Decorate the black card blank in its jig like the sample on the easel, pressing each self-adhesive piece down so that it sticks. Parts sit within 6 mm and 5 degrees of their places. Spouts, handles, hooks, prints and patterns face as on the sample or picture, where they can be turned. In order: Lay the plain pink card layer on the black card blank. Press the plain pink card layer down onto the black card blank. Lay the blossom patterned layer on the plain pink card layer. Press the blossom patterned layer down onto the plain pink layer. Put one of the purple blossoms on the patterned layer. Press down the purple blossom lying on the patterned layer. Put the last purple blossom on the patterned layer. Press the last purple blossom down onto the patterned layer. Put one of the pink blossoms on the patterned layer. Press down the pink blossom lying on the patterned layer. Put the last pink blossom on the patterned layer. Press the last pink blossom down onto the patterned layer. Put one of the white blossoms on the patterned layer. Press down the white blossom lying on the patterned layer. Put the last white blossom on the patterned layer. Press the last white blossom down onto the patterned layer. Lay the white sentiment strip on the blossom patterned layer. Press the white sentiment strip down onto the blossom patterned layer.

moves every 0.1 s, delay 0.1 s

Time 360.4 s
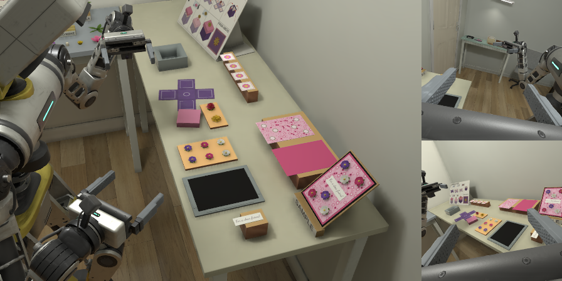C541 R462660399549507587587502450110e400718364 L445651503528508404404498472110e391707550

hold
R500502500 L500502500
R500508500e500508500 L500507500e500508500
R500515500e501516499 L500515500e501515501
R500521500e500521500 L500521500e500521500
R500525500e497522503 L500525500e498523497
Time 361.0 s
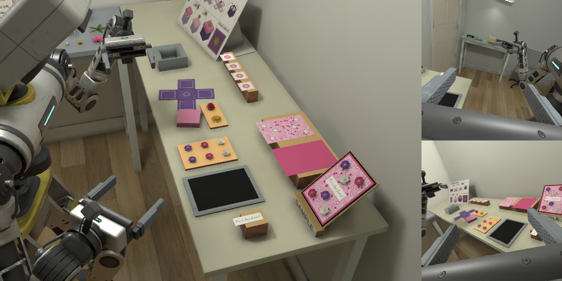C541 R462665399549507587587502450110e400722365 L445656503528508404404498472110e391711549

R500525500e496522503 L500525500e498523497
R500521500e499521500 L500522500e499521499
R500521500e500521500 L500521500e500521500
R500520500e501521500 L500520500e500520501
R500520500e500520500 L500520500e500520500
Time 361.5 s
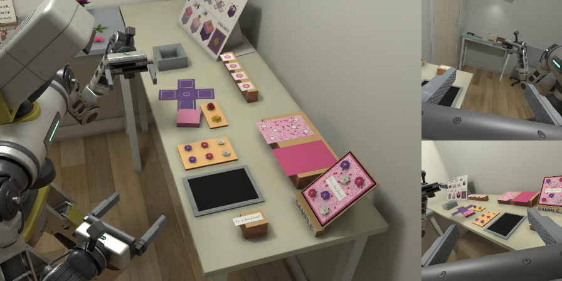C541 R462678399549507587587502451110e399734366 L445669503528508404404498472110e390723548

R500520500e500520500 L500520500e500520500
R500520500e500520500 L500520500e500520500
R500519500e501520499 L500519500e501519501
R500516500e503519497 L500516500e502518503
R500510500e506515495 L500510500e504513505
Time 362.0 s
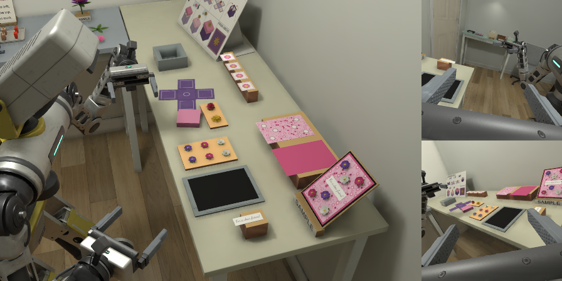C541 R462689399549507587587503450110e399745366 L445680503528508404404498472110e390734548

R500504500 L500504500
hold
hold
hold
hold
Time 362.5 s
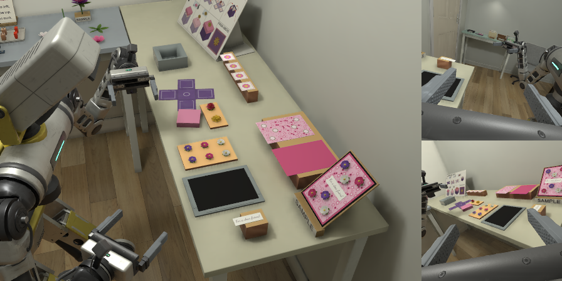C541 R462690399549507587587502451110e400748364 L445682503528508404404498472110e391738550

B499500498
B494500486
B486500468
B479501452
L500500499 B476501446
R499500500 B478501449
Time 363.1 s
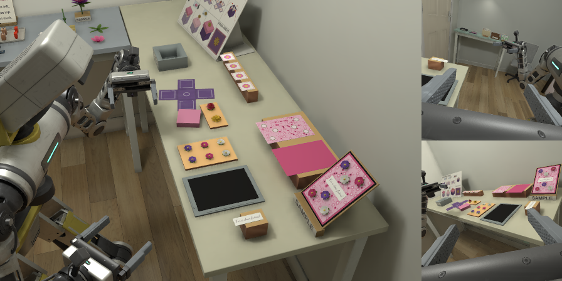C541 R453690392556507582582502443110e388748363 L445682497520508402402498480110e394738548

L500500500 B483501461
B491501479
hold
R502500501
hold
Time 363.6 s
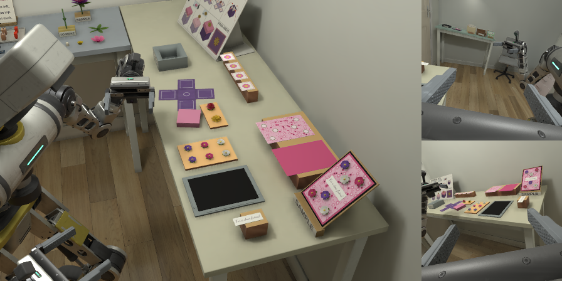C541 R437690384566507575575502434110e370748363 L442682489508508401400498492110e399738546

R500500500
hold
hold
R500500500 L509503499504498499460
L518505498508495497460
L526507497512493496460
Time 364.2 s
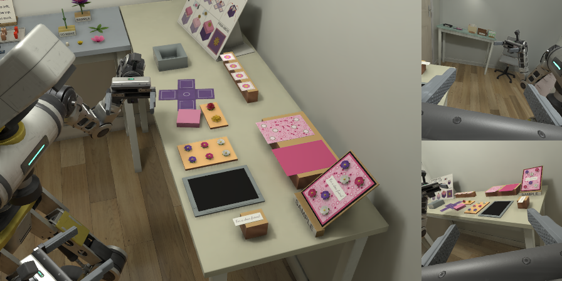C541 R438690384566507575575502434110e371748363 L444682489509510401400498491098e400737547

L531509497514492496474
L533510497515492495500
L533510497515492495500
L533510496515491495500
L533510496515491495500
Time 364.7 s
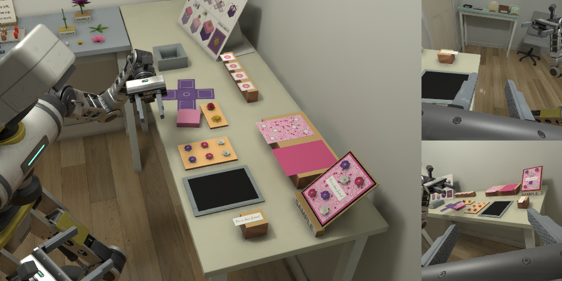C541 R438690384566507575575502434110e371748363 L460687487524533409403511478044e407726556

L534509497515491495500
L534509497515491495500
L533509496515492495500
L533509496515492495500
L533510497515491495500e520468503
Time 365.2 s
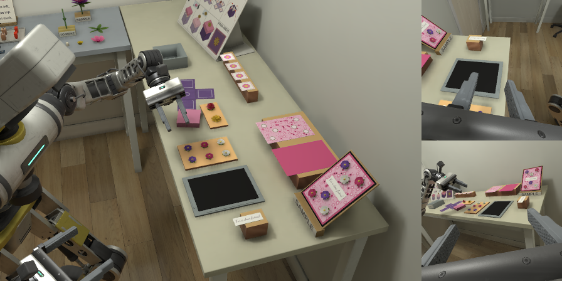C541 R438690384566507575575502434110e371748363 L479692485541554427409527469044e415707565

L532510498514491495500e527487491
L532509497514492495500
L533509496515492495500
L533509495515492495500
L533509495515491495500
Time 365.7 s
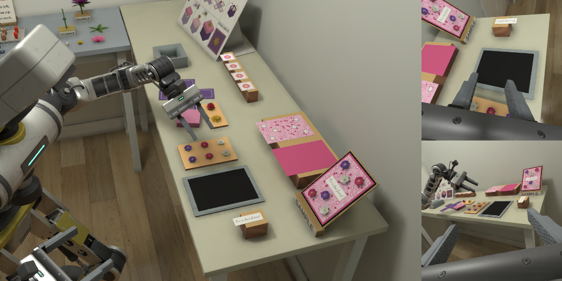C541 R438690385566507575575502434110e371748363 L497697483556567452417545466044e431700559

L533509496515491495500
L533509496516492495500
L533510496516492494500
L533510496515492494500
L533510496515492495500
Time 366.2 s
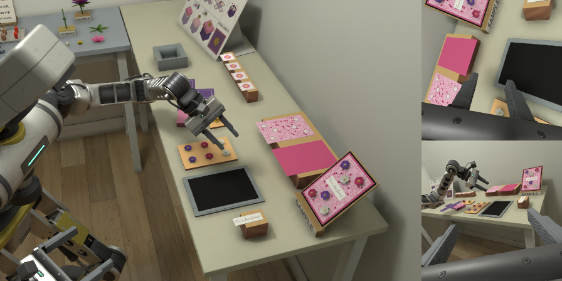C541 R438690384566507575575502434110e371748363 L515703481568571482428562469044e446701544

L532509497515491495500
L532509496515491495500
L532510496515492495500
L528509497513494495500e512491478
L522507498509495496500e509486486
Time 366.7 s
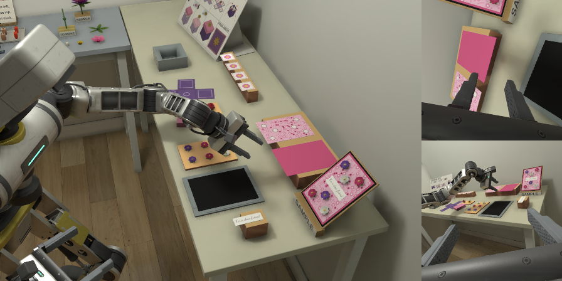C541 R438690384566507575575502434110e371748363 L533708479575565513439576479044e456700528

L513503499505497498500e506490491
Le502498496
L500501500
hold
hold
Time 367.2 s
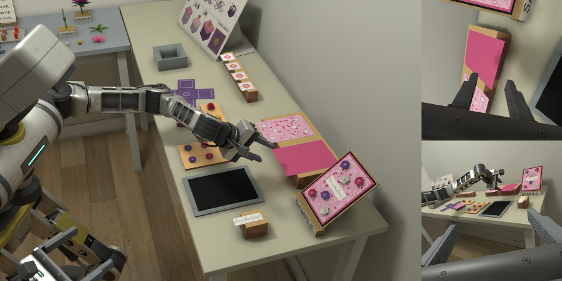C541 R438690384566507575575502434110e371748363 L539709478577560523442580483044e458696524

hold
L507506502e501495501
L515512505e502492500
L522517507e502491499
L526521508e503494495
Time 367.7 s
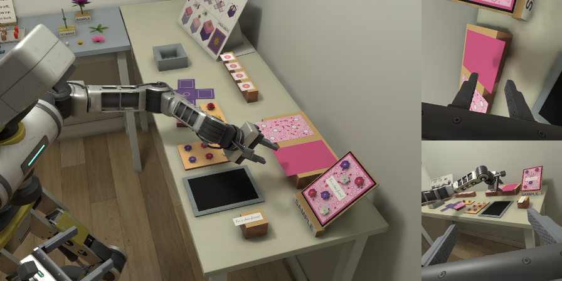C541 R438690384566507575575502434110e371748363 L543713480576560523442580483044e459694524

L527521508
L524517507
L519508505
L513498504
L507489501
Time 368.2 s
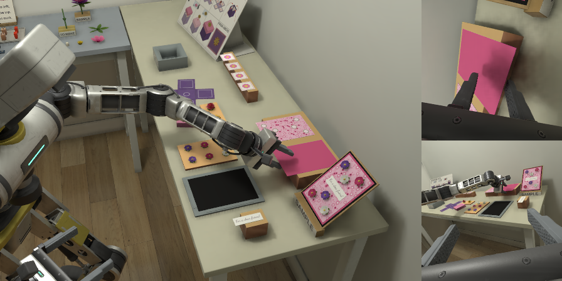C541 R438690384566507575575502434110e371748363 L556721484576560523442580483044e460693520

L501486500
L501490500
hold
hold
L500499500500500500460
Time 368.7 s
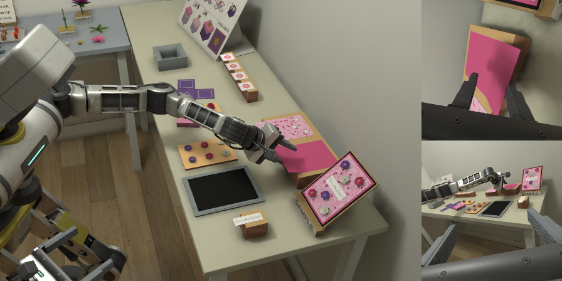C541 R438690384566507575575502434110e371748363 L557717484576560523442580483044e461691519

L499500500500500500460
L499500500500500500460
L502502500500500500486
hold
hold
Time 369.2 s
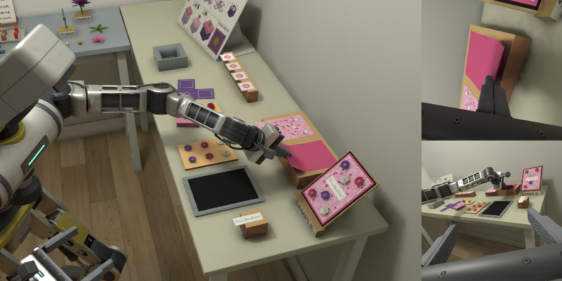C541 R438690384566507575575502434110e371748363 L557717484577560522442580483000e461691519

hold
hold
hold
L499491501
L499479500
L497464500
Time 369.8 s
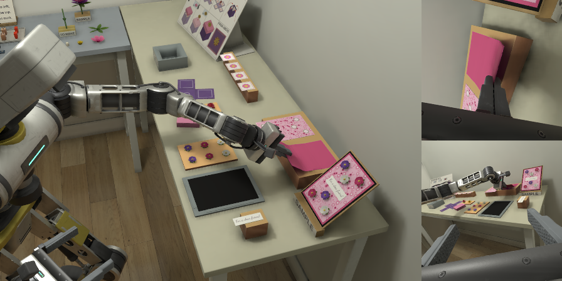C541 R438690384566507575575503434110e371748363 L557714484577560522442580483000e461691519

L493458497
L484458494500500501500
L472465490499500502500
L461479486499500503500
L454492483499500503500
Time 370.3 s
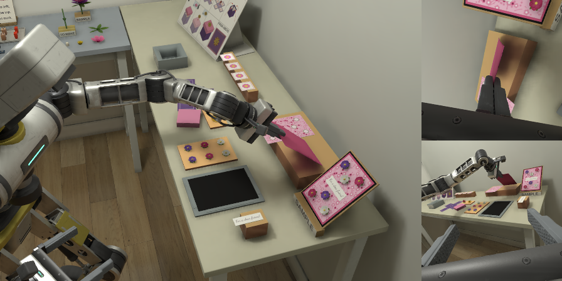C541 R438690384566507575575502434110e371748363 L547694480576562522441579482000e461682520

L451502481499499503500e497500509
L451507481500499503500e498492509
L451511482500500503500e497487507
L452514482499500503500e498487505
L453517483499499503500e499482500
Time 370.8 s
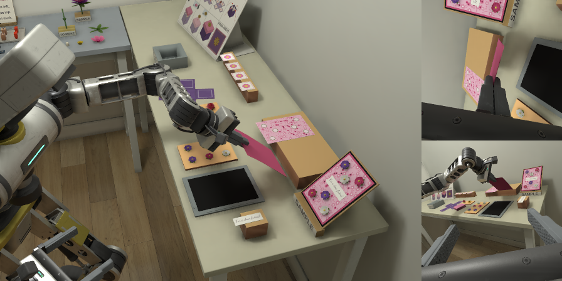C541 R438690384566507575575502434110e371748363 L521696470573565521437576482000e460679525

L455517483499499503500e499479499
L464514487499500503500e500484495
L476510491e500488496
L488506496e500493497
L496503498
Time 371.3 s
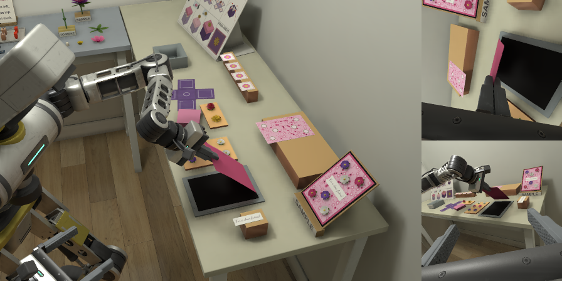C541 R438690385566507575575502434110e371748363 L502702464571568520435573481000e459670525

hold
L500500500
L500501500
L497508499e500498498
L494517498e500497499
L492524498e501503497
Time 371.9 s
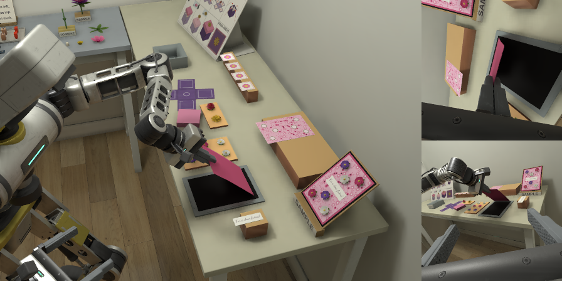C541 R438690384566507575575502434110e371748363 L501705463570568521435573481000e459669524

L491529498e502509497
L491530498
L492528497
L493527498
L494525498500500501500
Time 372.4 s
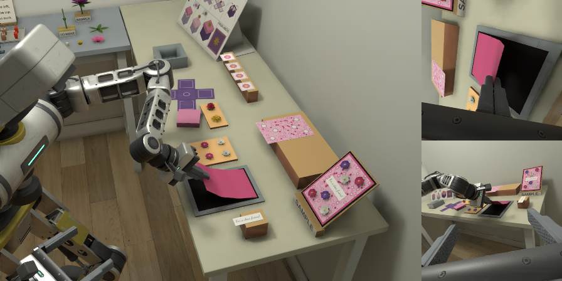C541 R438690384566507575575502434110e371748363 L496720462570568521435573481000e460674523

L497518499
L499512500
L500506500
hold
hold
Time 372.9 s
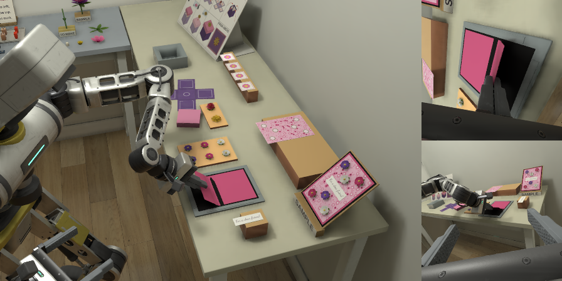C541 R438690384566507575575502434110e371748363 L495727462570568521434573481000e461678522

L499503500500500500514
L498504499
L498506499
L499505500
L499505500
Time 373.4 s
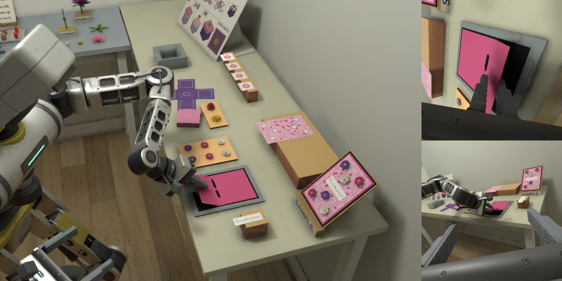C541 R438690384566507575575502434110e371748363 L494729461570568521435573481014e461679521

L499504500
L495502499e500498497
L490502497e501495494
Re500500500 L487501496e502493493
L485500496e501492492
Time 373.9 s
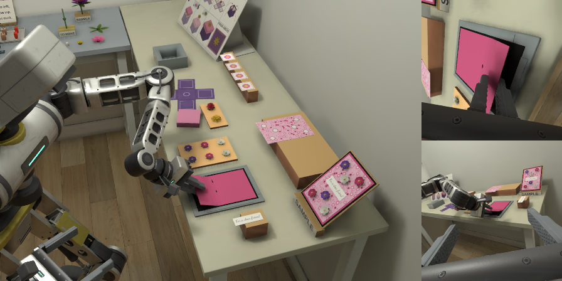C541 R438690384566507575575502434110e371749363 L492730461571567521435574481013e462678520

Re499499502 L485499496e502491493
L488497496e501491493
L493497498e501494497
hold
hold
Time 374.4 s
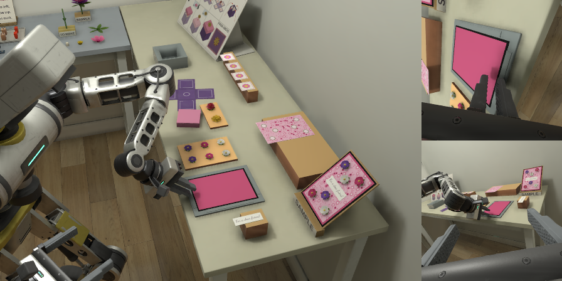C541 R438690384566507575575502434110e371748363 L486729459570568521434573481014e462674516

hold
hold
hold
L507500501500500500486
L514500503500500501500
L521501506
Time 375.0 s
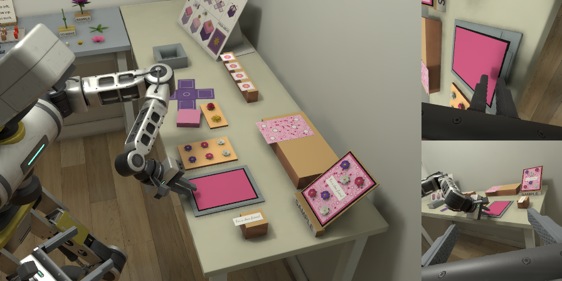C541 R438690384566507575575502434110e371748363 L487729459570568521434573481005e462674517

L525501507
L523501507500500501500
L517502505
L509505502
L502509501
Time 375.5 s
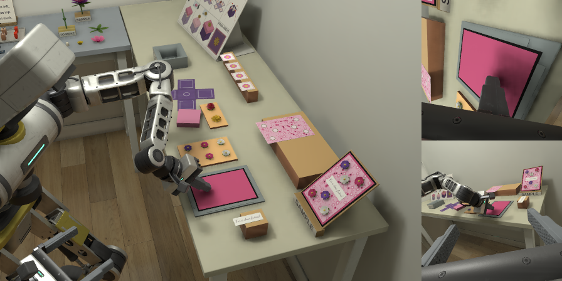C541 R438690384566507575575502434110e371748363 L499730463569570521433572481000e461674521

L500508500
L500505500
L500500500
L504495501
L519494506
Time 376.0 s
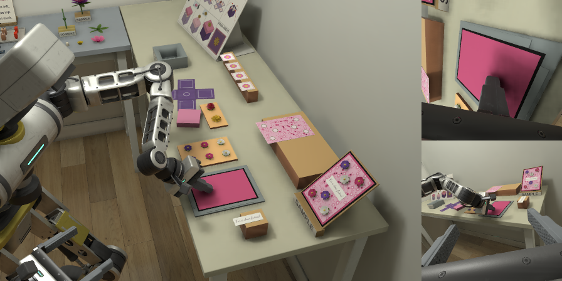C541 R438690384566507575575502434110e371748363 L499731463569569521433572481000e461675521

L533497510
L525504507
L509508503
L500507500
L499506500
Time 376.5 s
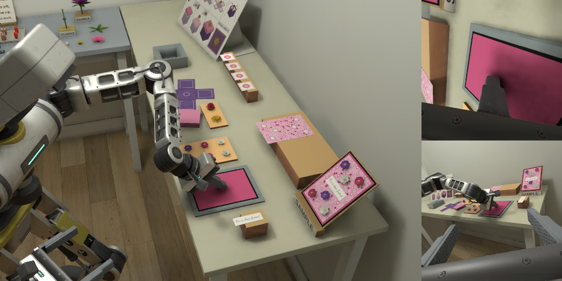C541 R438690384566507575575502434110e371748363 L510731466569569521433572481000e460675523

L500501500
L504496502
L520495507
L533496510
L525503507
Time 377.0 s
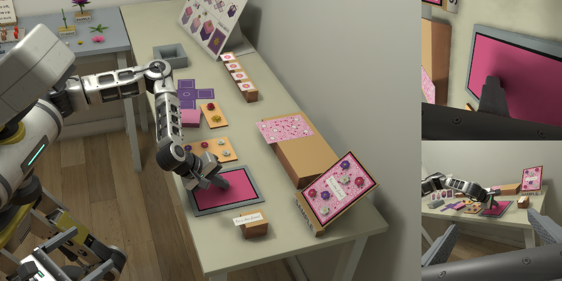C541 R438690384566507575575502434110e371748363 L513730467569570521433572481000e460675524

L508508502
L500508499
L499507500
L499508500
hold
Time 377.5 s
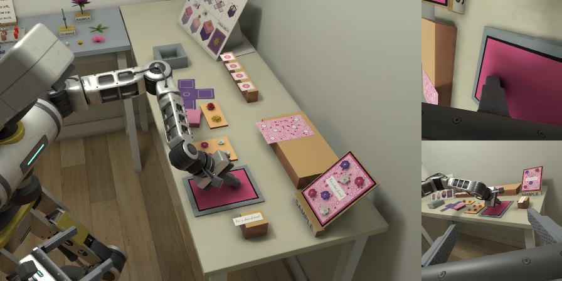C541 R438690384566507575575502434110e371748363 L520731469569569521434572481000e460676524

hold
L497499500
L493488501500500500500
L489471504500500498500e496484507
L489460509501500496540e493478512
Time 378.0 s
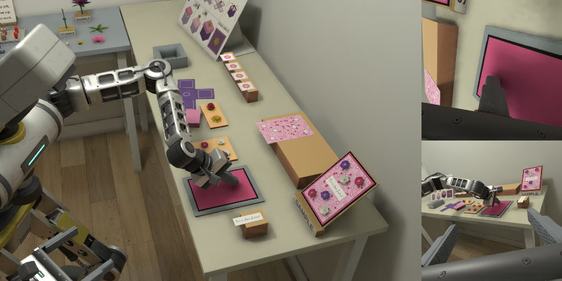C541 R438690384566507575575503434110e371748363 L518728469570569521434573481000e460675525

L498466523501500496540
L509478537501500497540
L518489545501500498540
L521496547501500498540
L522499547501500498540
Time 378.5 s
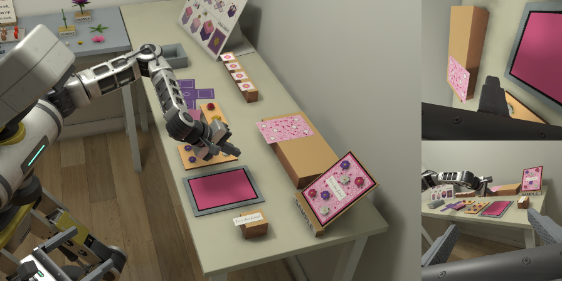C541 R438690384566507575575502434110e371748363 L521714486574564522438577482003e453669538

L522499547500500498525
L522498546500500498500
L520498543501500498500e485501517
L516499534
L511499523500500499500
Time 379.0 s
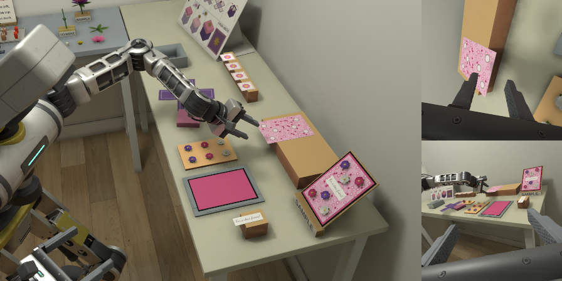C541 R438690385566507575575502434110e371748363 L532714510576561522441579483044e444671551

L505499511
L501499503
hold
L500500500
L501501500
L507506502
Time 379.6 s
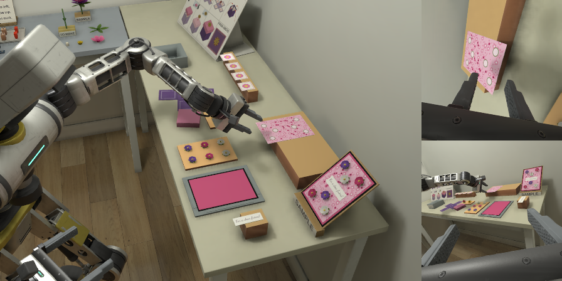C541 R438690384566507575575502434110e371748363 L535713515576561522442579483044e442672553

L514511504
L519516505500500499500
L522517505
L521512505
L517504504
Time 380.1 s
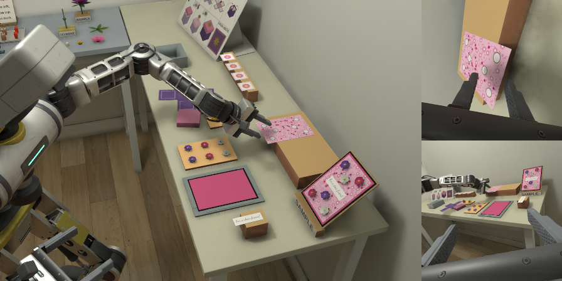C541 R438690384566507575575502434110e371748363 L544720517577560522442580483044e445674550

L508494502
L501487500
L499488500
L499496500501499500500
hold
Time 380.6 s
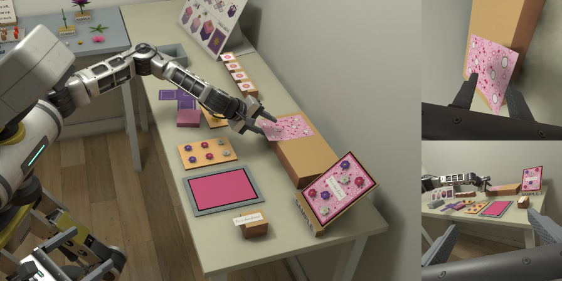C541 R438690384566507575575502434110e371748363 L547717518577560523442580483044e447674548

L500500500500500500460
L500500500500500500460
L500500500500500500460
L502501501500500500486
hold
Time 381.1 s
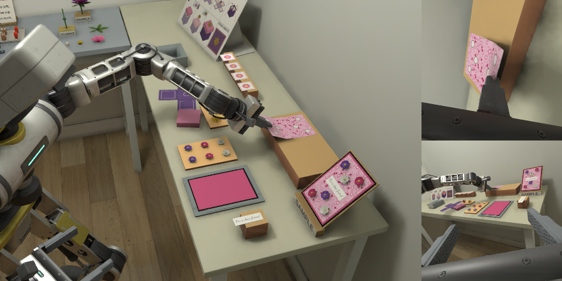C541 R438690384566507575575502434110e371748363 L547717518577560523442580483000e447673547

hold
hold
hold
L500491500
L499480499
